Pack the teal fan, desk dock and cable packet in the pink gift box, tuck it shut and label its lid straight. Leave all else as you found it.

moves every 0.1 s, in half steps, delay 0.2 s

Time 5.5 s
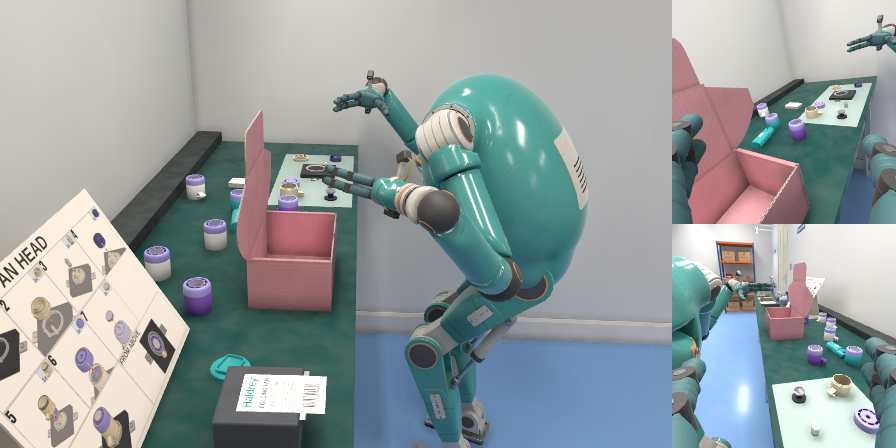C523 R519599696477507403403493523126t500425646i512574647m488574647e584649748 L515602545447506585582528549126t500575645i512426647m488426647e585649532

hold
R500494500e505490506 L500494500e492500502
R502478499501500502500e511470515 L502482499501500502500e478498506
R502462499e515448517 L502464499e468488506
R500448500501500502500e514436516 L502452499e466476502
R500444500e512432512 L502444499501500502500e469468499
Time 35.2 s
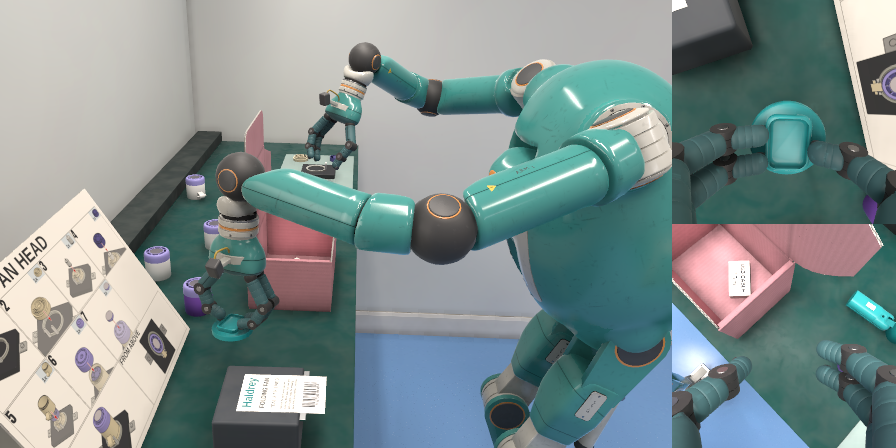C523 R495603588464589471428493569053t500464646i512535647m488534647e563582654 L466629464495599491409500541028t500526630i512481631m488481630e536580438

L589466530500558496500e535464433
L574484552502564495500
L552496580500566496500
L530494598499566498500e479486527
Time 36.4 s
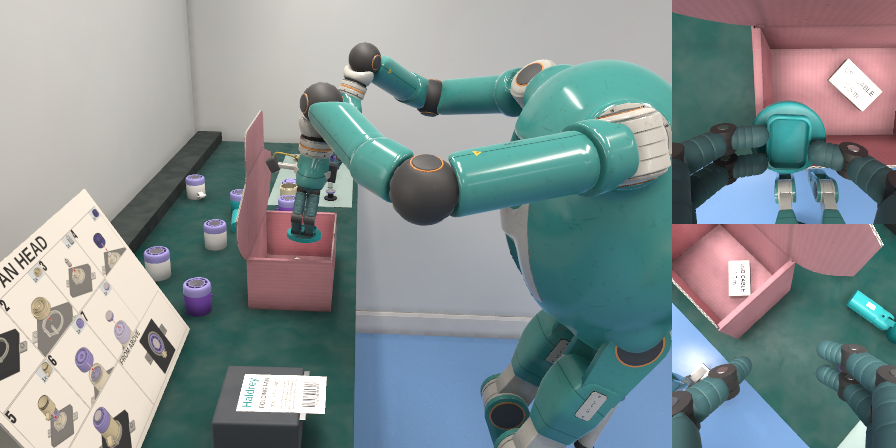C523 R495603588464589472428493569053t500464646i512535647m488534647e563582654 L490617520491600502523500597028t500526630i512481631m488481630e529571453

L502498528
L501500506500504500500t500492497i500506498m500504499
hold
hold
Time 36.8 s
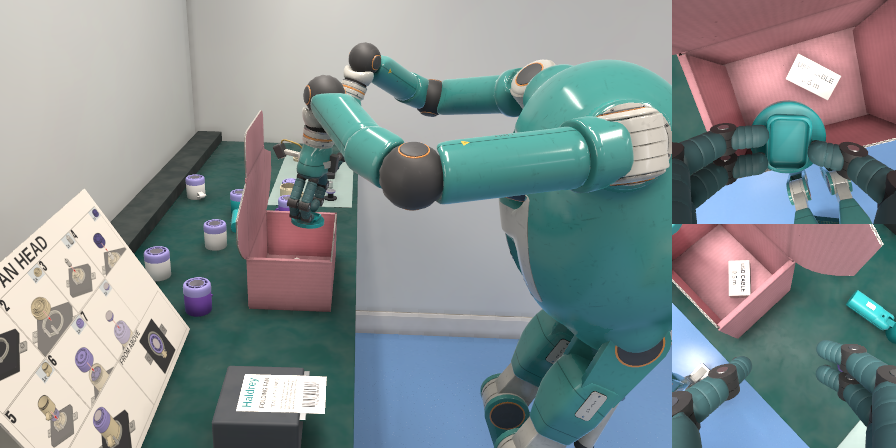C523 R495603588464589472428493569053t500464646i512535647m488534647e563582654 L490617528490599504537500593028t500526630i512481631m488481630e528570459

R500500500 L500514504500486500500
L500534509503470501500
L501560511503460501500
L499582512500460500500
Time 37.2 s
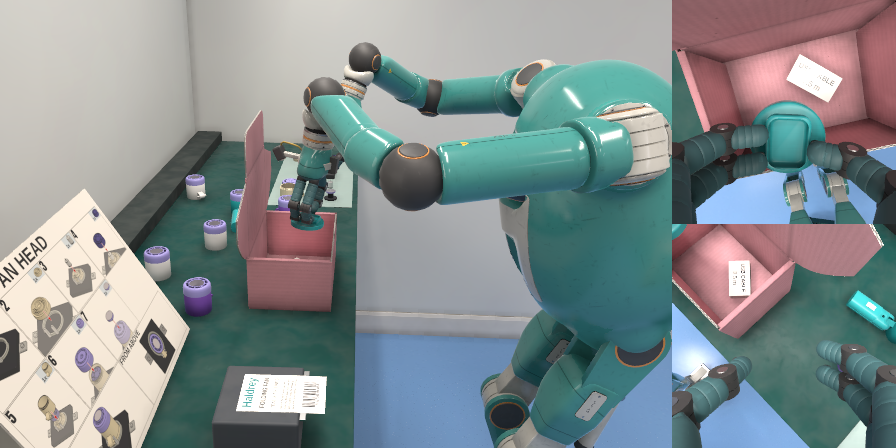C523 R495603588464589472428493569053t500464646i512535647m488534647e563582654 L490620529490599503528500596028t500526630i512481631m488480631e528572460

L500598509500472500500
L499604503500486500500
L499592498
L499572498
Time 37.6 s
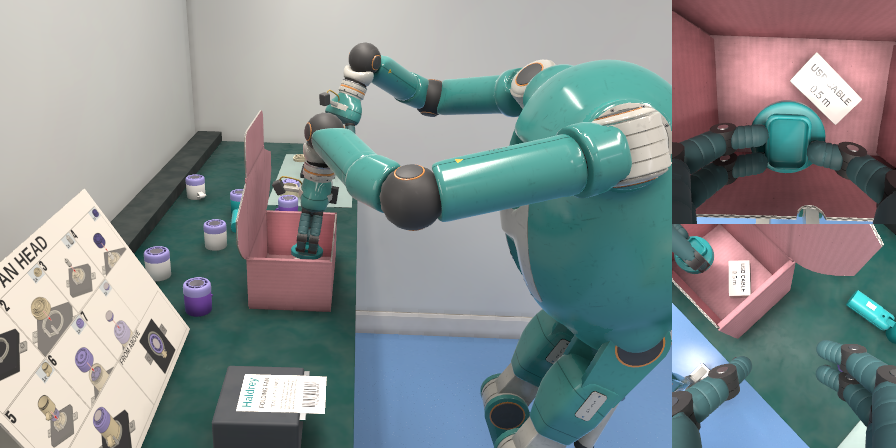C523 R495603588464589472428493569053t500464646i512535647m488534647e563582654 L490640531490599500507500600028t500526630i512481631m488480631e529582463

L500548500
L500532500
L500516500
hold
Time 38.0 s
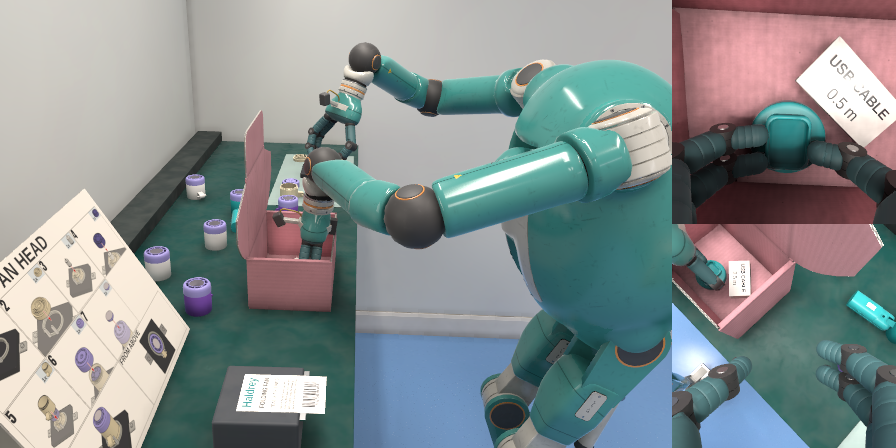C523 R495603587464589472428493569053t500464646i512535647m488534647e563582654 L490651531490599501506500600028t500526630i512481632m488480631e531588463

hold
R474510521499518498500t500495500i500505500m500505500 L500504500t500496498i500503498m500503499
R445520543500536496500 L500502500t500500501i500501500m500501500
R422526560498550496500 Lt500502500i500498500m500498500
